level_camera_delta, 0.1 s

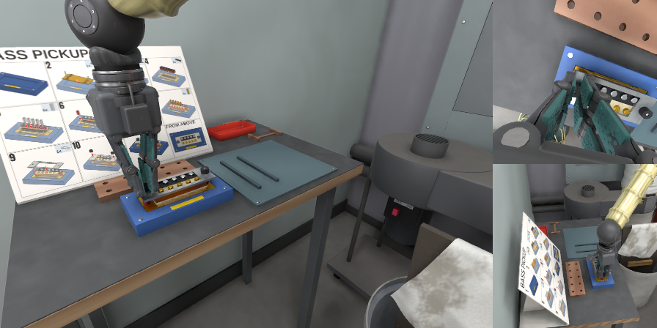R -172 208 362, 1 100 0, 76 -1 65, 10. Camera 274, 0 44 90, 100 -1 0

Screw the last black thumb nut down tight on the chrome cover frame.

R500502500501560500497
